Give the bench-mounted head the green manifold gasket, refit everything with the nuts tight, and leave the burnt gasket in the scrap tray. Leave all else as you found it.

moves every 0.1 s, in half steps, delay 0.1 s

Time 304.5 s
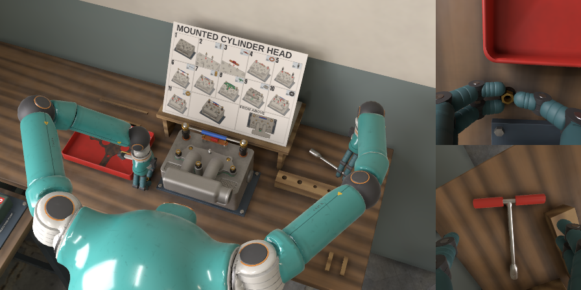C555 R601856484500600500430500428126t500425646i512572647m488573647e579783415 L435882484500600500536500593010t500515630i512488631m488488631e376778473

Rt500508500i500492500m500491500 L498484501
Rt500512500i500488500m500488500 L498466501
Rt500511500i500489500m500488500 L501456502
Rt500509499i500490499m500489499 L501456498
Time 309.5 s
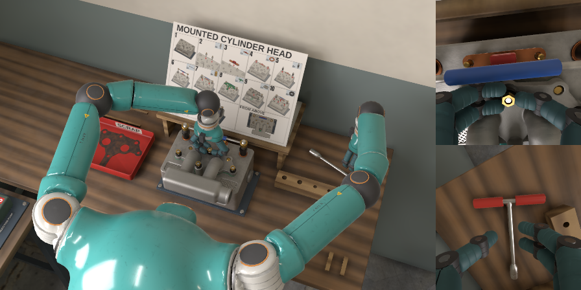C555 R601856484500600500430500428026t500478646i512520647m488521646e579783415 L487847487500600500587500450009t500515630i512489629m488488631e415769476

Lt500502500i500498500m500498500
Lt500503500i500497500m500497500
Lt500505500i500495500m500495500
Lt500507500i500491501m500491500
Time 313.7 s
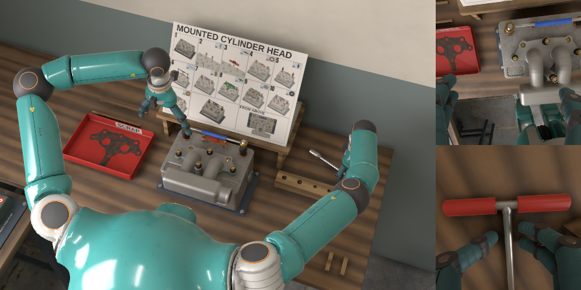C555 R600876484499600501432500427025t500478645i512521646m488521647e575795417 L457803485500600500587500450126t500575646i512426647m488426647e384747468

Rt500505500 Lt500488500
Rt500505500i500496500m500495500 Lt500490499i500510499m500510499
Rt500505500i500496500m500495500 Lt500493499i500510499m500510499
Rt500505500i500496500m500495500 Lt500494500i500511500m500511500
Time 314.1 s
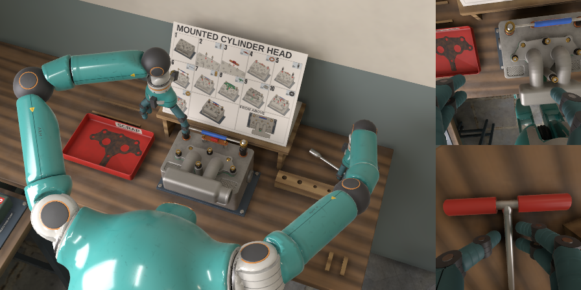C555 R600876485499600502432500427016t500483646i512516646m488515647e576795417 L457804485500600500587500450105t500562646i512440647m488440647e384747468

Rt500505500i500495500m500495500 Lt500495500i500512500m500512500
Rt500505500i500496500m500498500 Lt500494500i500512500m500512500
Rt500505500i500495500m500500499 Lt500493500i500512500m500512500
Rt500501500i500499500m500499500 Lt500492500i500512500m500512500
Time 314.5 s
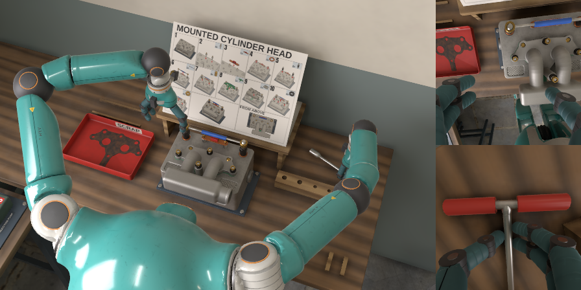C555 R600876485499600502432500427008t500487646i512512647m488512647e576795417 L457804485500600500587500450084t500555646i512453647m488454647e384747468

Rt500506497i500496498m500494498 Lt500491500i500512500m500512500
Rt500512494i500491496m500489496 Lt500491500i500512500m500512500
Rt500516491i500488494m500486494 Lt500491500i500512500m500512500
Rt500516493 Lt500491500i500505500m500505500
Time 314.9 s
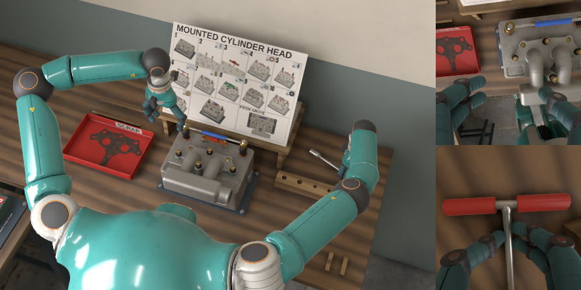C555 R600876485499600502432500427005t500488645i512511646m488511646e576795417 L457804485500600500587500450061t500545646i512467647m488467647e384747468

Rt500515493 Lt500489500i500505500m500505500
Lt500488500
Lt500499500i500502500m500501500
Lt500496499i500505499m500505499
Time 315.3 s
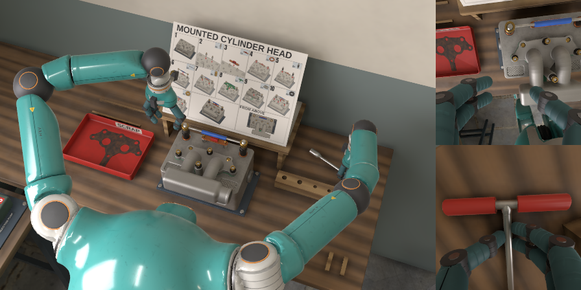C555 R600876484499600502432500427005t500489645i512511646m488510646e576795417 L457803485500600500587500450043t500533646i512473647m488473647e384747468

Lt500496500i500501500m500501500
Lt500494499i500503499m500503499
Lt500489498i500507499m500507499
Lt500499500i500501500m500501500
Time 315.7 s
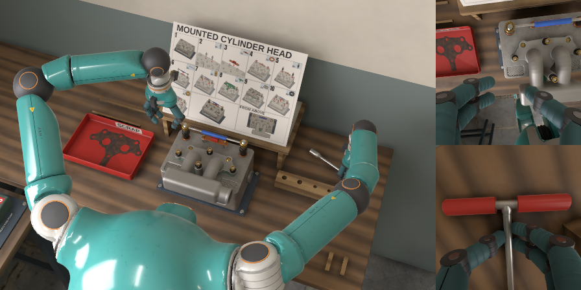C555 R600876484499600502432500427005t500489645i512511646m488510646e576795417 L457803485500600500587500450034t500527645i512477646m488476646e384747468

R500496500 Lt500500501i500497501m500497501
R500476500e506478498 Li500495501m500495501
R500452500e514464492
R499438498e520458484
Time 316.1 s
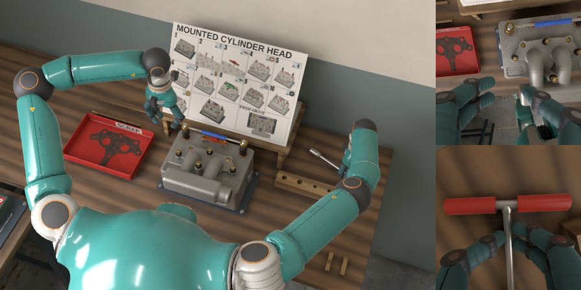C555 R600871485499600502432500427005t500489645i512511646m488510646e577791416 L457803485500600500587500450036t500527646i512474647m488474647e384746468

R495436489e524458476
R484432471e535446457
R473430456500502500500
R470430452503510503500
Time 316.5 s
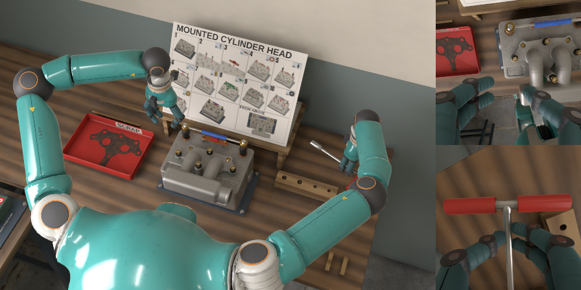C555 R596857479499600502431500427005t500489645i512511646m488510646e584780407 L457803485500600500587500450036t500527646i512474647m488474647e384746468

R474426462509522508500
R484424480513536515500
R491426490516546518500 L500500500500498500500
R493426496518548520500 L499494498500484500500
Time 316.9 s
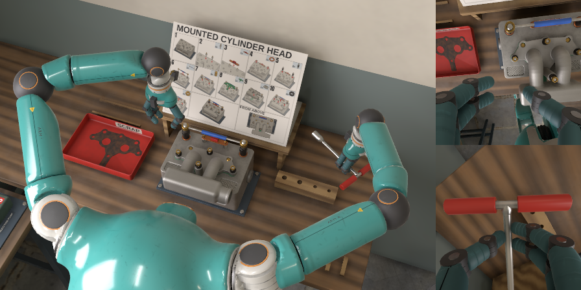C555 R592842473491599512416499446005t500489645i512511646m488510646e591772394 L457804485500600500587500451036t500527646i512474647m488474647e384747468

R491426496518548520500e512464449 L501486496500468500500
R487428498515548523500 L500478494500450500500
R484430496513548525500 L500472494500438500500
R480434497510548528500 L500472494500434500500
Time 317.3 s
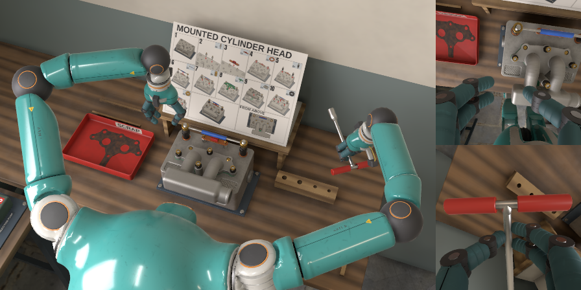C555 R589826473483594529403489478005t500489645i512511646m488510646e593765383 L457799484500600500599500483036t500527646i512474647m488474647e384743467

R476434496508548529500 L502470493500432500500
R470436496509546531500 L502470493500430500500e506470486
R463438496507544533500 L502472493500432500500e504470484
R457440496502542537500 L500470494500432500500e504472484
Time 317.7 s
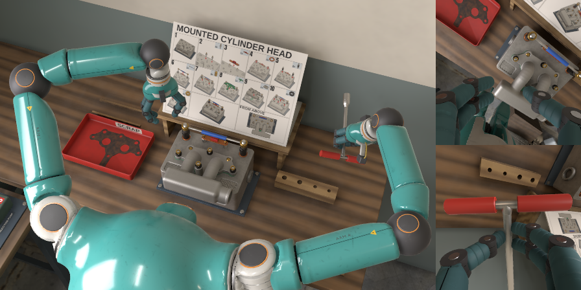C555 R582813473474587542406467511005t500489645i512510646m488510646e594762374 L458793483500600500594500533036t500527646i512474647m488474647e385738464

R451440495500540537500 L500470494500432500500
R446446495499540540500 L500472494500432500500
R440452494497538540500 L500472494500432500500
R432454495492532544500 L502470493500432500500
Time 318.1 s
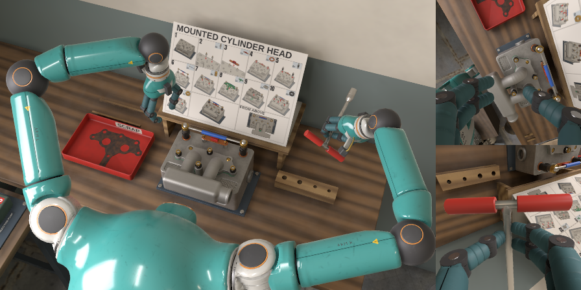C555 R571801472464578551427442536005t500489645i512510646m488510646e593759368 L458786481500600500566500575036t500527646i512474647m488474647e386733461

R421456493487528548500 L502470493500430500500
R417462495485526548500 L502472491500430500500
R415466493485524548500 L500472494500432500500e505472480
R413470494481518549500 L500470494500432500500
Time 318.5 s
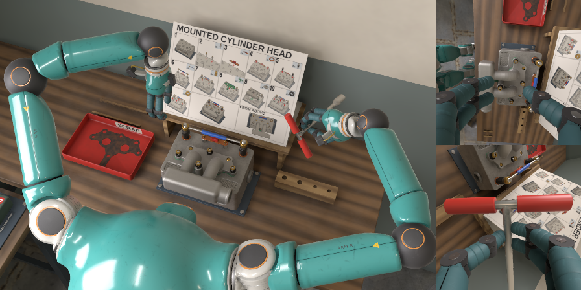C555 R552792471448567552460426555005t500489645i512510646m488510646e593758367 L458780480500600500520500598036t500527646i512474647m488474647e387727457

R411476494476510548500 L500470492500432500500
R409486495473506549500e499504527 L500476494498432501500e503490495
R407486495473504549500e499502527 L503472495500432500500e505478480
R407484493473504549500 L502470493500430500500e507470473
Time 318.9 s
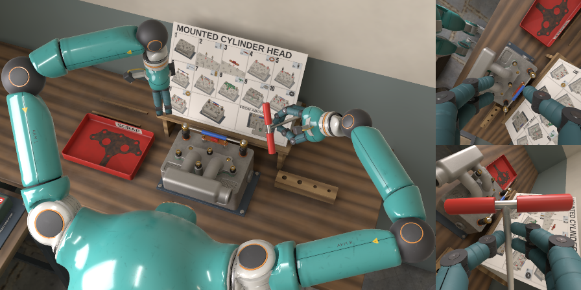C555 R532787470428553545491429570005t500488645i512510646m488510646e593758372 L459774478500600500470500595036t500527646i512474647m488474647e388723453

R408490491470502548500 L504472491500430500500e510474476
R413486494469498544500e502534543 L505470490502432499500e507474475
R416498497463492540500e502556560 L507478494500432500500e510478478
R418500498462488540500e498566565 L509482493500432500500
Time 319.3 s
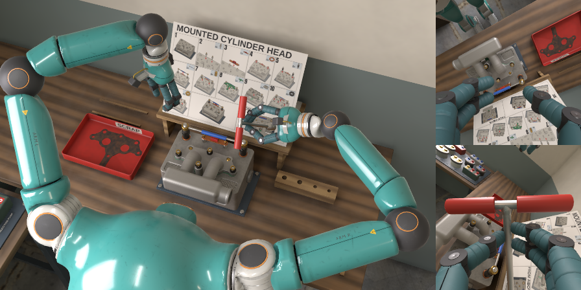C555 R512786468413537532510450586005t500488645i512510646m488510646e593765382 L460768477500600500426500568036t500527646i512474647m488474647e390717449

R418496498462488540500e493568562 L512480490500436500500
R415496495462488540500e487582564 L525478485500452500500
R417502495461488538500e481594564 L540482480500472500500
R422500495463488538500e475592557 L555486476
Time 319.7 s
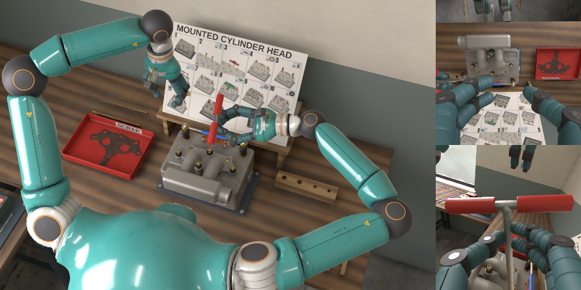C555 R494785467403516516512480597005t500489645i512510646m488510646e590782396 L465764474500600500407500538036t500527646i512474647m488474647e396713445

R428502496468490534500e470588548 L563496474500498500500
R451514497479494523500e475574530 L564504476
R477522498489498512500e482556511 L556510478
R492518500 L537524485
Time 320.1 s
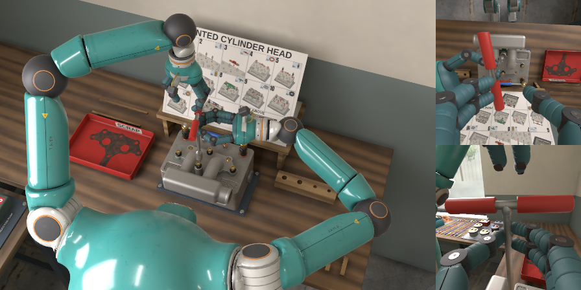C555 R483788467400501509509499600005t500489645i512510646m488510646e585798403 L478764469500600500407500537036t500527646i512474647m488474647e408712444

R498506499 L515534494
L502526499
hold
hold
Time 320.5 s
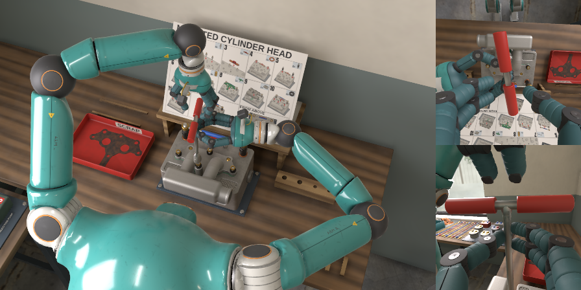C555 R482789467400501509509500600005t500489645i512510646m488510646e585799403 L480769468500600500407500537036t500527646i512474647m488474647e409713445

hold
hold
hold
R502500506500490500500e488514516 L501500502500490500500
R505500509500482500500e477524529 L502500506500482500500
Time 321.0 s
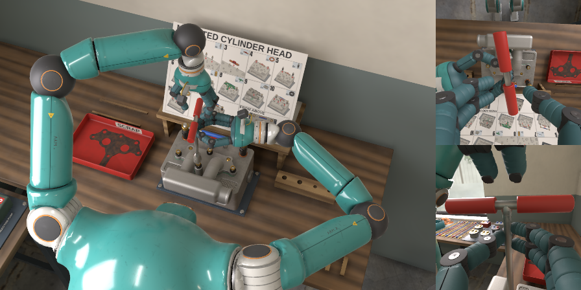C555 R482789467400501506506499600005t500489645i512510646m488510646e584800404 L480769468500600500406500534036t500527646i512474647m488474647e409713444

R504500507500486500500e481518522 L502502506500486500500
L501500502
hold
hold
